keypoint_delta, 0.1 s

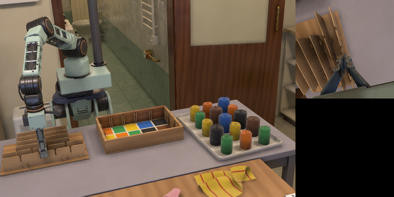R -445 740 1275, 1 100 0, 28 0 -96, 2. Base. Camera 801, -2 39 92, 100 5 0

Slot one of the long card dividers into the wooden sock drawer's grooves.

R500489500501499496499499504 B500500500
